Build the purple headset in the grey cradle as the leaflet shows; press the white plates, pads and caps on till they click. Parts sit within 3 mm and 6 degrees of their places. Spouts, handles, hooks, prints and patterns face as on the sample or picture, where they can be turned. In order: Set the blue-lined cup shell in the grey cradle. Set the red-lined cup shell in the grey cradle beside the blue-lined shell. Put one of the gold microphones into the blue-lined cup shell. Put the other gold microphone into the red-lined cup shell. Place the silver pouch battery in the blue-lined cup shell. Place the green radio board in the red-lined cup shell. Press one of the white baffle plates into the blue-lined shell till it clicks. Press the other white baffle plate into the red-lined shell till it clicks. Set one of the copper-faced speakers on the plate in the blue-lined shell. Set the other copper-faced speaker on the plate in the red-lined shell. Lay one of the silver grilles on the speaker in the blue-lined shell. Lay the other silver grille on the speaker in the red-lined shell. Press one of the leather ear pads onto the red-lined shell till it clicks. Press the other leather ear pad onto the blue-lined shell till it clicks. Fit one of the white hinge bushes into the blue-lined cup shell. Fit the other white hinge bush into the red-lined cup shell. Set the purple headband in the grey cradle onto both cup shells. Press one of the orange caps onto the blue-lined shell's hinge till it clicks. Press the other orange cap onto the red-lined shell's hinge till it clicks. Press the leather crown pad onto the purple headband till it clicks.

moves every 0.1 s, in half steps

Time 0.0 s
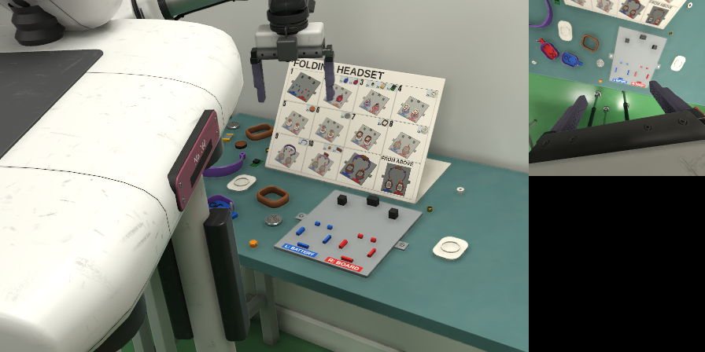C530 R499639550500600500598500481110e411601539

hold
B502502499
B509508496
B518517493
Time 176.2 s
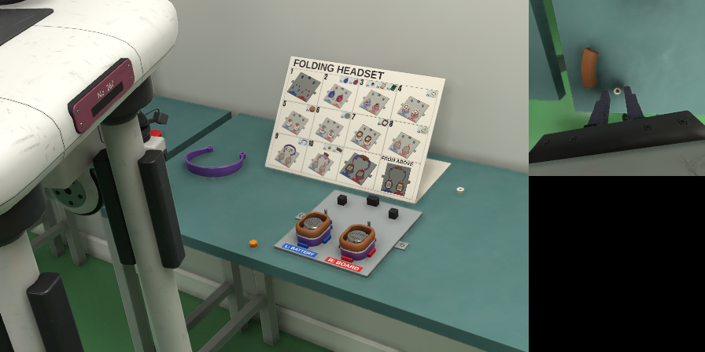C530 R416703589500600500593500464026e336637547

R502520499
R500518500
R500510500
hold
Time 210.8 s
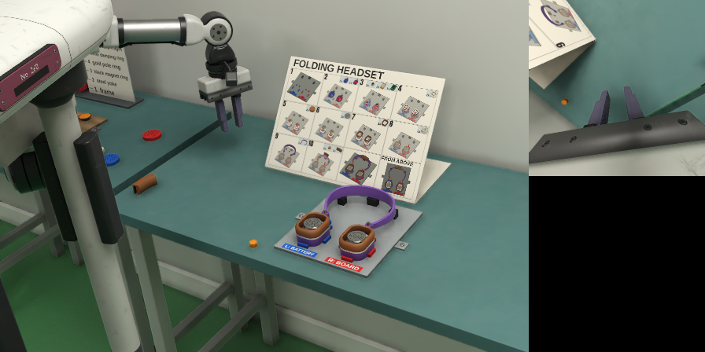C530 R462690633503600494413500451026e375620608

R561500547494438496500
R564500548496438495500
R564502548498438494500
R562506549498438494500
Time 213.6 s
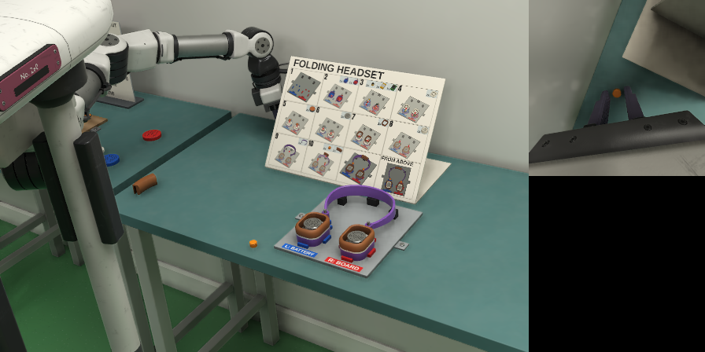C530 R491706657519598500503500400026e404633610

R500500500500500500500
hold
hold
hold
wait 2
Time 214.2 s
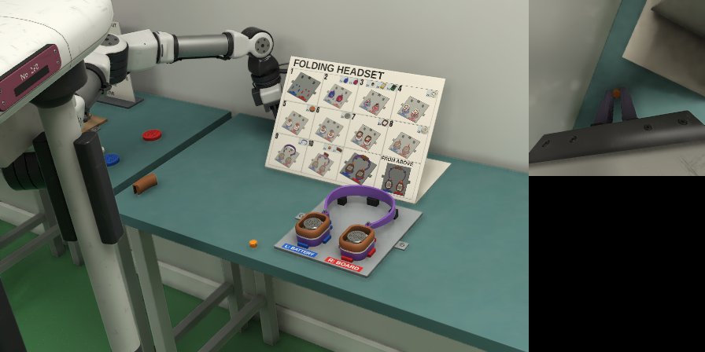C530 R491706657519598500503500400013e404633610

R499484498
R496466495500502500500
R482448481500516500500
R464442463500532500500
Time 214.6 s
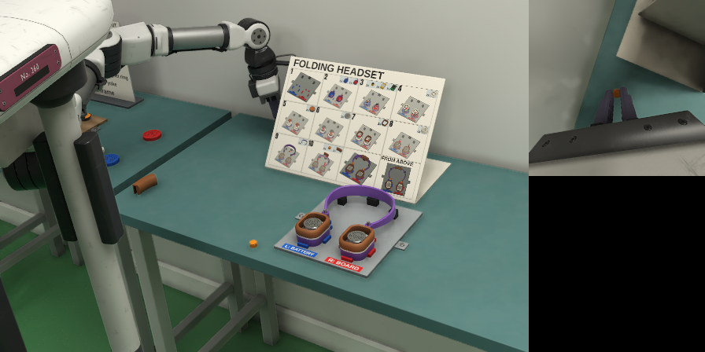C530 R489698654519598499495500400013e401629610

R441452444499546498500
R427470430497552499500
R421486419498556501500e405486494
R425494413498556501500e413494491
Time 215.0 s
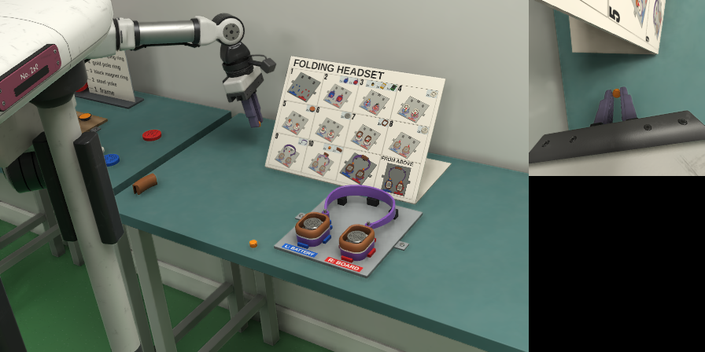C530 R476693641518598493464500407013e383623610

R439500404498556501500e427496490
R459500396498556501500e451496491
R487500389498556501500
R512502388498556501500
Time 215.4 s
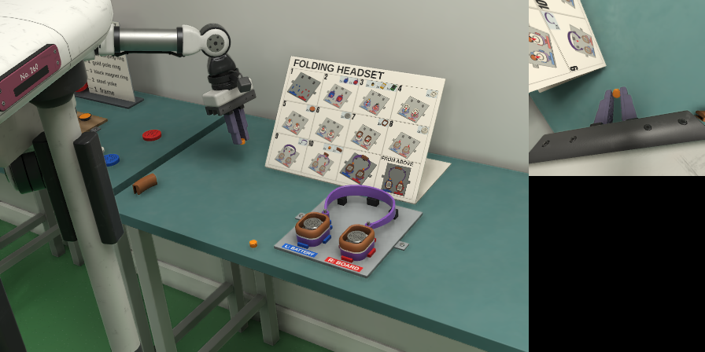C530 R468693618513598486427500431013e372622608

R533502393500556500500
R548500397500556500500
R558500402498556501500
R561500403498556501500
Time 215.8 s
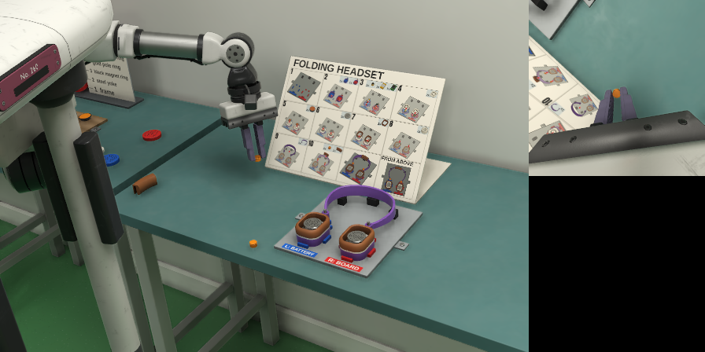C530 R478693596506598482406499466013e382622610

R560500406500556500500
R560500406499554498500
R560500408499554498500
R560500408500554500500
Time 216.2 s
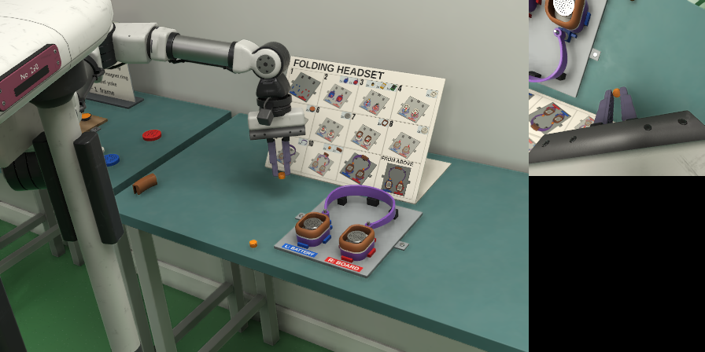C530 R490693577499598481400500505013e401624610

R560500408500556500500
R560500408500554500500
R557502411499552498500e597520473
R553504417499548498500
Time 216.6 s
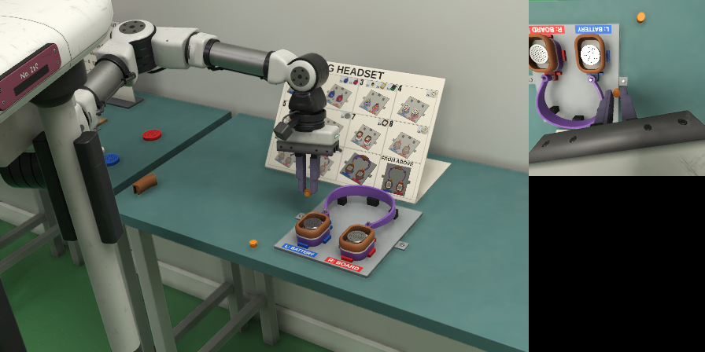C530 R501693560492598483408499538013e422626605

R543504436500538500500
R531506453500528500500
R518504474500516500500
R508504488
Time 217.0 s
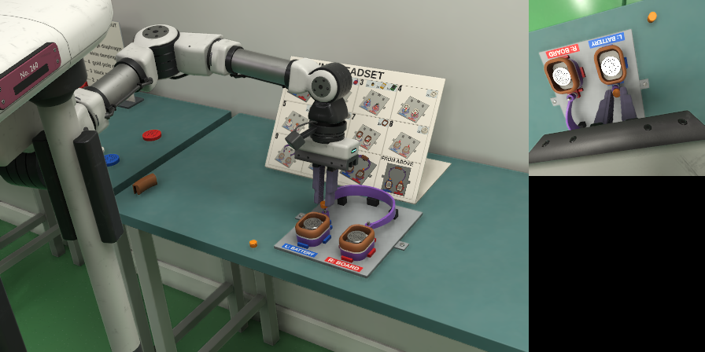C530 R508694549488598485419499558013e434628600

R503502497500502500500
hold
R500500500
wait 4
R499502498
R497504497
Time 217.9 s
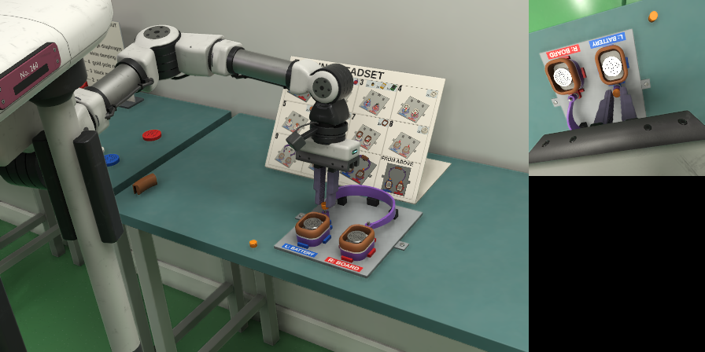C530 R508694549488598485419499558013e435628599

R496508495
R497510499
R500512500
R500514500
